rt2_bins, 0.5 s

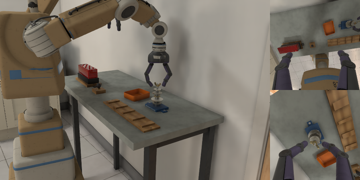R 502 -208 117, 0 0 -100, -94 35 0, 40, tips 0 -29 146, 0 28 147. L 401 81 345, 0 0 -100, 0 -100 0, 126, tips 0 75 146, 0 -74 147. Base. Camera -38 -1162 437, 39 87 -31, 91 -41 1

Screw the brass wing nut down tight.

0 129 128 128 128 128 129 202 128 135 128 128 122 128 128 128 128 128 128 128 0 128 128 128 128 128 128 128 128 128
